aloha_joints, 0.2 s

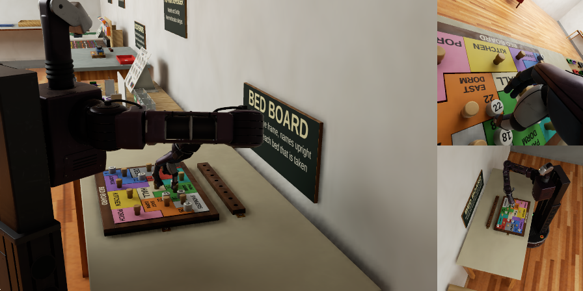R joints 90 48 -109 126 99 -42 -34, 337 -41 74, 0 0 -100, -21 98 0, 36, tips 13 15 105, 20 63 106, 5 63 105, -8 34 56, -18 33 50. Torso joints 626. Base. Camera -529 -1068 641, 69 65 -32, 68 -73 0
[1.564, 0.834, -1.901, 2.197, 1.723, -0.730, -0.592, 0.44, 0.013, 0.015, 0.105, 0.020, 0.063, 0.106, 0.005, 0.063, 0.105, -0.008, 0.034, 0.056, -0.018, 0.033, 0.050, 0.626, 0.000, 0.000, 0.000]

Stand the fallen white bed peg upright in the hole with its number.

[1.559, 0.834, -1.903, 2.195, 1.717, -0.727, -0.593, 0.36, 0.013, 0.018, 0.104, 0.020, 0.061, 0.105, 0.005, 0.062, 0.105, -0.008, 0.035, 0.056, -0.018, 0.033, 0.049, 0.626, 0.000, 0.000, 0.000]
